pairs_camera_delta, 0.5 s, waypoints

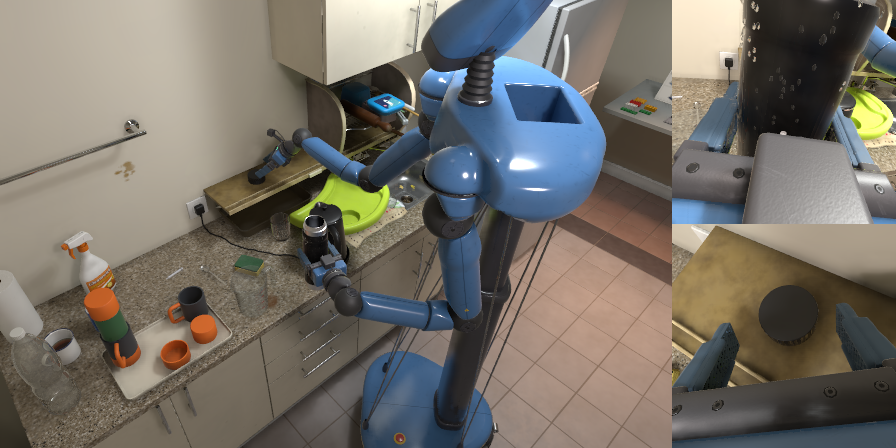R -289 -228 1912, -73 42 54, 19 -64 75, 94. L -65 76 1416, -44 -58 68, 90 -28 33, 76. Base. Camera 2167, 0 -76 -65

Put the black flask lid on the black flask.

R: position x=-5 y=+6 z=+7 rotation rx=+0.0 ry=+0.0 rz=+0.1 | L: position x=+1 y=-1 z=+0 grip=-10 | base forward=+0 left=+0 turn_left=+0.0
